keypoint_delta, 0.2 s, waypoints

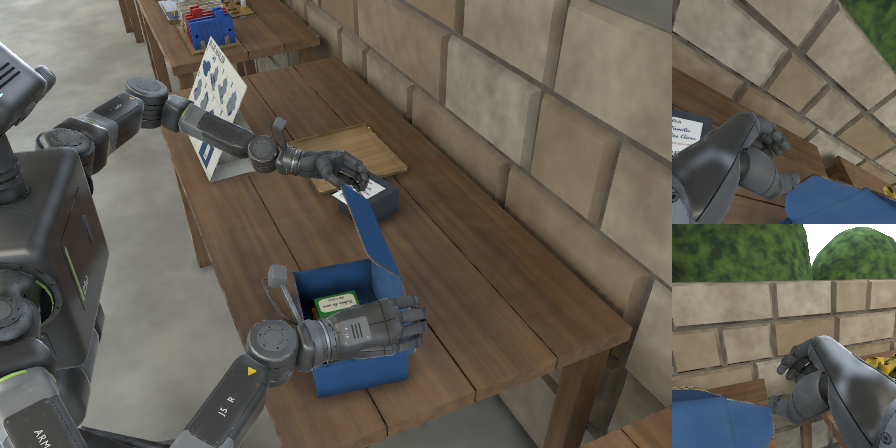R 56 689 672, 49 56 67, 85 -48 -22, 30, tips 15 24 124, 22 69 125, 4 69 125, -12 70 122, -28 72 109. L -3 760 1130, 62 26 -74, -77 0 -64, 31, tips 15 -24 125, 21 -69 125, 4 -69 125, -12 -70 122, -28 -72 109. Base. Camera 973, -4 61 79, 100 6 0

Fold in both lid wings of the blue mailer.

R556579451443426559462465550t500500500i500500500m500499499r500500500l500500500 L501499499496502498503502504t500500500m500501500r500500500l500500500 B500500500
